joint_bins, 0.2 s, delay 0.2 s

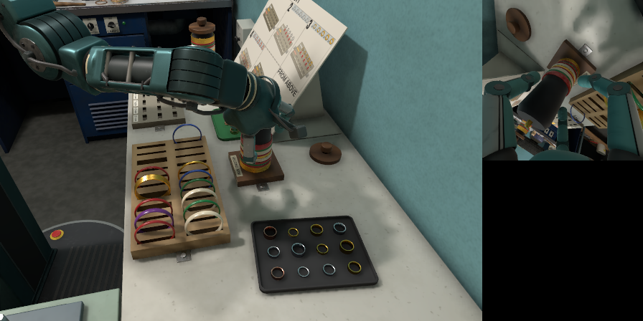R joints 32 41 59 54 -76 138, 611 -158 929, 13 44 -89, -94 -22 -25, 74, tips 0 -49 153, 32 18 150, -43 25 153. Torso joints 706. Base. Camera 536 -700 1325, 7 76 -64, 100 -8 1

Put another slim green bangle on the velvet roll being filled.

120 128 164 98 99 127 137 128 128 128 128 128 128 128 128 128 128 128 128 128
